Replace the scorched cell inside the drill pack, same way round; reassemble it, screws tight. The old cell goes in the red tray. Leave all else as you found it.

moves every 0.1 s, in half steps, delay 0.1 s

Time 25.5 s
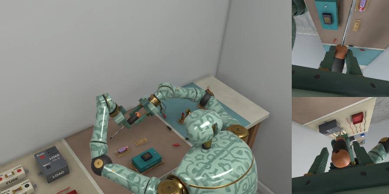C538 R489769555426558465542499409058e590768600 L485775552548585522459500591026e459765477

hold
R501498498
R501498498500500500460
R501498498500500500460
R503498499500500500462
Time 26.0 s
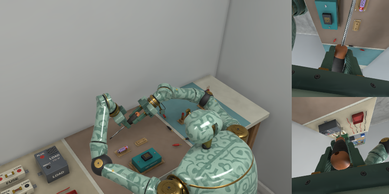C538 R489769555426558465542499409033e590768600 L485775552548585522459500591026e460765477

hold
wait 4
L501498498500500500529
hold
hold
hold
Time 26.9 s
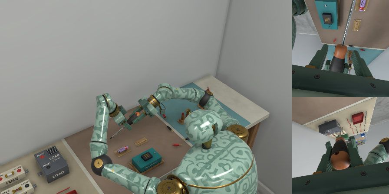C538 R489769555426558465542499409033e590767600 L485775552548585522459500591055e459765477

L496492498
L490478493
L480466486501502503500
L470460478500506504500
R501498498498502499500 L464478464501512512500
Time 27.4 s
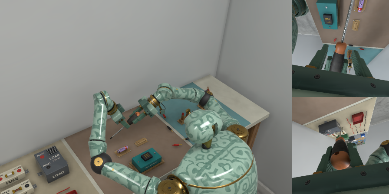C538 R489769555426558465542499409033e590767600 L480769549547586521461499592055e459759475

R502500496495506496500 L461514450503524523500
R505500494485518484500 L464542440503534532500
R509500489470532469500 L463554435504536535500
R513500486462544459500 L462558433503536537500
R514502484461550456500 L462560433503538537500
